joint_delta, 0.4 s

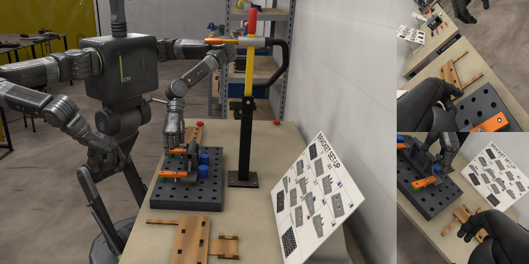R joints 85 90 -94 109 110 -51 -40, 377 -382 171, 0 0 -100, 64 77 0, 42, tips 15 18 124, 24 75 125, 6 75 125, -10 40 66, -22 39 59. L joints 97 10 -113 107 53 -44 64, 379 -112 133, 0 0 -100, -60 80 0, 62, tips 15 4 125, 19 -100 126, 5 -45 92, -10 -40 66, -21 -39 60. Torso joints 375. Base. Camera 1176 -889 670, -60 70 -39, 76 65 0

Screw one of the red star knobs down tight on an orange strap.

Rt500500500m500500500r500500500l500500500 L500500500500500500500510t500508498i497494498m501502483r500500500l500500500 B500500500
